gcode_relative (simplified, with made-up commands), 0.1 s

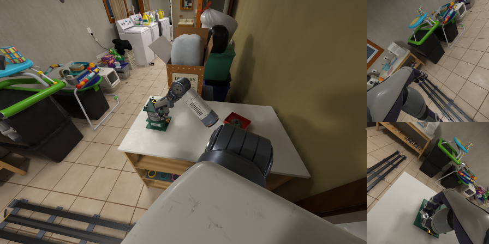R 453 -439 185, 0 0 -100, 95 30 0, 8, tips 15 35 125, 24 58 126, 6 58 125, -10 43 56, -22 42 51. L 625 -5 405, 0 0 -100, -100 0 0, 96, tips 15 12 123, 21 -106 124, 4 -106 125, -13 -107 122, -28 -104 102. Base. Head -58 46. Camera 92 -69 660, 37 -60 -72, -85 -52 0

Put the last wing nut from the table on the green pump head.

T1 G91 G1 X11.3 Y-8.3 Z9.1 A0.0 B0.1 C0.2 S0.0
